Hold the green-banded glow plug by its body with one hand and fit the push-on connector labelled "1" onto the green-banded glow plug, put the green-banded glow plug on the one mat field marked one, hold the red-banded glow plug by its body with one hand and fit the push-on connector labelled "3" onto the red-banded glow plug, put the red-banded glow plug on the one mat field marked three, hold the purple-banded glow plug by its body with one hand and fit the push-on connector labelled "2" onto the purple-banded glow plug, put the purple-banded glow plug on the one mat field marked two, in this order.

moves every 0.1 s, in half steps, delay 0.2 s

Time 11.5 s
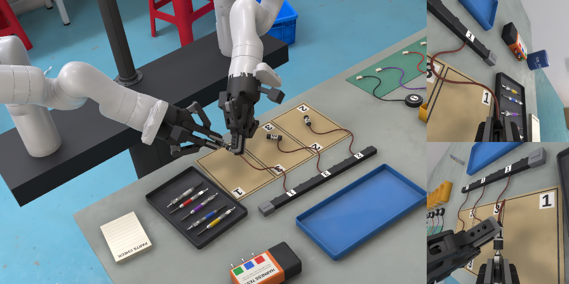C540 R477679468577563506447569451008e356593426 L489680462483552416457420459011e557590557

R510492481502504491500 L479500516500504508500e523518502
R506498476515504478500 L479506516485504522500e605594498
R506500476519504470500 L479506514478506528500
R508498475513506478500 L477502514483506521500
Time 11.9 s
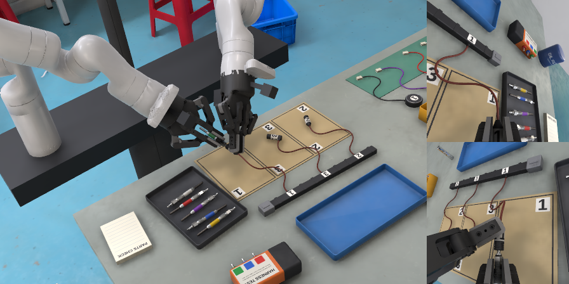C540 R478679469570571501441559445008e364578436 L488680463489560421450428452011e542574556

R509496479496506499500 L475502515502506501500
R510492483479504516500 L473502517520508482500e410400496
R511492485473504523500 L473504517527508477500e357364499
R513490484474504521500 L477502514526504479500e356382503
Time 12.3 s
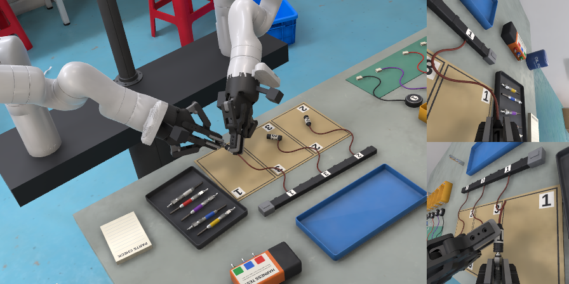C540 R477679468578563506447570451008e355593426 L488680463483550415458419460011e556589556

R512490489485502512500 L487496507515502488500e409430508
R508494492 L495496503505502497500e463470507
R507498494 Le489490505
L493500506
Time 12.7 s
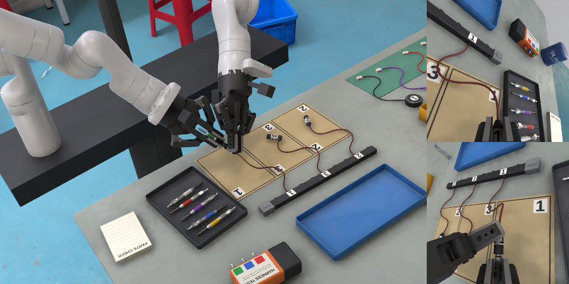C540 R478678468567574496438553443008e369571442 L488680463492564423446433450011e531567556

hold
hold
R501502498497500497500 L499498502500500498500
R500502502495500495500 L506496499495496495500
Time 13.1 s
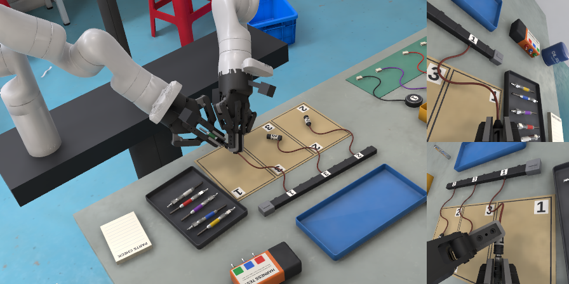C540 R478678468567574496438553442008e369571442 L488680463492564424446433450011e530566556

R500502506497500497500 L511494495495496495500
R501504510500498498500 L515494494
R497504511 L515496492498498499500
R494502510502498501500 L513494493
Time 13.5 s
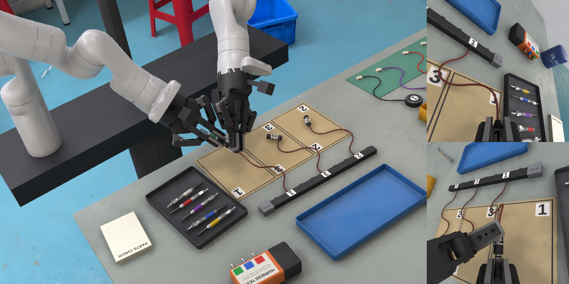C540 R479678468569572494439553441008e369574439 L489679463494563422445433450011e529566556

hold
hold
R497502505500500502500 L507498494
R498500500500502502500 L500500498500498500511
